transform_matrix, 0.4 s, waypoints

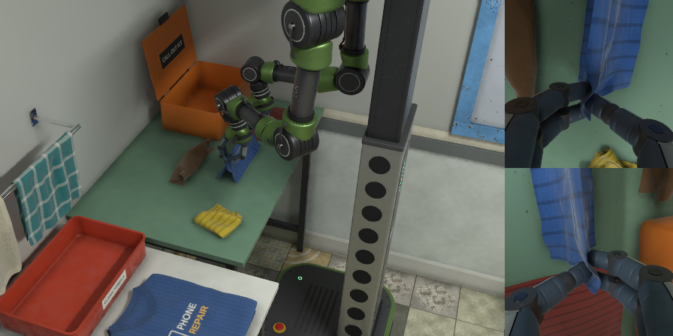R 395 -212 92, 32 0 -95, 95 -2 32, 0, tips 0 -5 142, 12 6 144, -12 6 144. L 398 2 92, 32 0 -95, -95 1 -32, 0, tips 0 5 142, 12 -7 144, -12 -6 144. Base. Camera -278 1647 1401, 27 -75 -60, -94 -34 1
right matrix: 0.015 0.948 0.317 0.395 1.000 -0.016 0.001 -0.212 0.006 0.316 -0.949 0.092; gripper: 0.000; thumb: 0.000 -0.005 0.142; index: 0.012 0.006 0.144; middle: -0.012 0.006 0.144
left matrix: -0.014 -0.947 0.321 0.398 -1.000 0.014 -0.001 0.002 -0.004 -0.321 -0.947 0.092; gripper: 0.000; thumb: 0.000 0.005 0.142; index: 0.012 -0.007 0.144; middle: -0.012 -0.006 0.144
base: 0.000 0.000 0.000

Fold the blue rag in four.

right matrix: 0.014 0.918 0.397 0.428 1.000 -0.016 0.003 -0.212 0.009 0.397 -0.918 0.114; thumb: 0.000 0.011 0.132; index: 0.012 -0.007 0.137; middle: -0.012 -0.007 0.137
left matrix: -0.013 -0.916 0.402 0.432 -1.000 0.014 0.000 0.002 -0.006 -0.402 -0.916 0.114; thumb: 0.000 -0.013 0.132; index: 0.012 0.007 0.138; middle: -0.012 0.009 0.137
